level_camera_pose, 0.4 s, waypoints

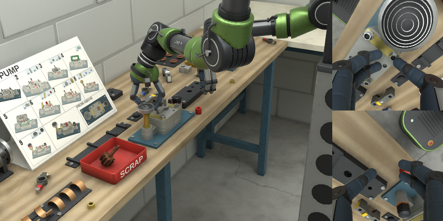R 119 699 1498, 0 100 0, 29 0 -96, 36, tips 0 -27 145, 12 26 147, -12 26 147. L -75 683 1334, 9 100 -1, -99 9 -7, 18, tips 0 18 144, 12 -17 146, -12 -17 146. Base. Camera 1578, -2 47 88, 100 3 0
R530675624500600500529500404036t500500500i500500500m500500500 L481671583509600499401509493018t500500500i500500500m500500500 B500500500

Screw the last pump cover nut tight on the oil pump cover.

Ri500501500 L478674582500600500403501474019t500501501i500500501m500499501
